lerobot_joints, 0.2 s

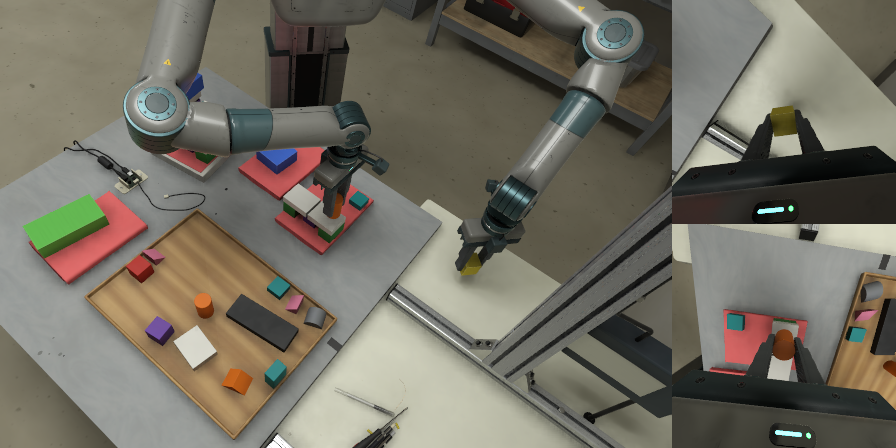R joints 72 22 -98 115 -112 84 55, 465 -34 132, 0 0 -100, 64 -77 0, 34. L joints 86 35 -124 86 -92 53 -130, 632 273 66, 1 0 -100, 5 100 0, 38. Torso joints 816. Base. Camera 1087 -263 1015, -53 21 -82, 21 97 11
{"right_j1.pos": 72.0, "right_j2.pos": 22.0, "right_j3.pos": -98.0, "right_j4.pos": 114.6, "right_j5.pos": -111.7, "right_j6.pos": 83.9, "right_j7.pos": 55.5, "right_grip.pos": 27, "left_j1.pos": 86.2, "left_j2.pos": 35.1, "left_j3.pos": -124.2, "left_j4.pos": 86.0, "left_j5.pos": -91.7, "left_j6.pos": 53.3, "left_j7.pos": -130.2, "left_grip.pos": 29, "t1.pos": 816.4, "forward.pos": 0.0, "left.pos": 0.0, "turn_left.pos": 0.0}

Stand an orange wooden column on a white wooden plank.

{"right_j1.pos": 71.7, "right_j2.pos": 22.1, "right_j3.pos": -98.2, "right_j4.pos": 114.4, "right_j5.pos": -112.1, "right_j6.pos": 83.7, "right_j7.pos": 55.4, "right_grip.pos": 0, "left_j1.pos": 86.2, "left_j2.pos": 35.1, "left_j3.pos": -124.2, "left_j4.pos": 86.0, "left_j5.pos": -91.7, "left_j6.pos": 53.3, "left_j7.pos": -130.2, "left_grip.pos": 0, "t1.pos": 816.4, "forward.pos": 0.1, "left.pos": 0.0, "turn_left.pos": 0.0}
